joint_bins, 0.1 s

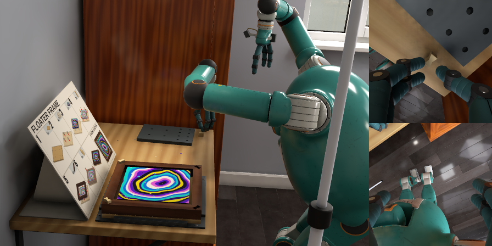R joints 146 83 -69 129 -42 101 5, 281 -177 283, 0 0 -100, -17 -99 0, 113, tips 0 -65 145, 12 64 147, -12 65 146. L joints 113 27 -72 88 -90 92 48, 464 -70 42, 0 0 -100, 80 -59 0, 14, tips 0 16 146, 12 -15 147, -12 -15 147. Torso joints 401. Base. Camera -13 1618 736, 29 -89 -36, -94 -33 5

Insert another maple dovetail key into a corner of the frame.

128 128 128 128 128 128 128 227 128 128 128 128 128 128 128 128 128 126 128 127 129 126 127 128 29 128 128 128 128 128 128 128 128 128 128 128 128 128
